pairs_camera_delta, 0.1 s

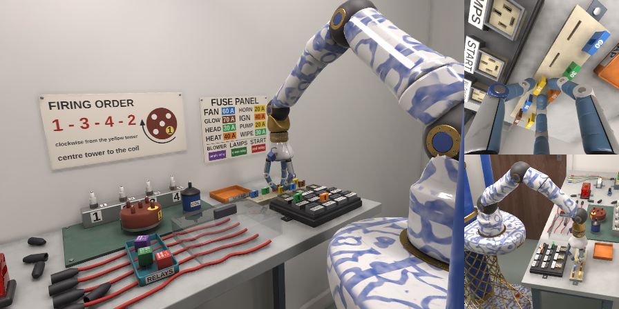R 164 103 881, 7 98 17, -56 -10 82, 24, tips 0 -20 147, 17 10 147, -17 10 146. Base. Camera 304, -6 -98 -17

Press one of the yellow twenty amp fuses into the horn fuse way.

position x=+0 y=+3 z=+1 rotation rx=+0.2 ry=+0.0 rz=+0.1 grip=+1 thumb thumb_x=+0 thumb_y=+0 thumb_z=+0 index index_x=+0 index_y=+0 index_z=+0 middle middle_x=+0 middle_y=+0 middle_z=+0
